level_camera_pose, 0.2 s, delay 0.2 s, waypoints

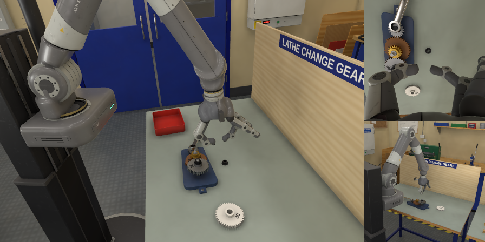R 87 506 692, 8 100 2, 98 -9 20, 24, tips 0 -25 158, 30 124 157, 0 23 160, -30 125 157. Base. Camera 619, -4 51 86, 100 9 0
R522627423508600502598491520024t500500500i500500500m500500500r500500500 B500500500

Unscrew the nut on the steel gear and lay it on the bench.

R518627421506600496582493443025m500500501
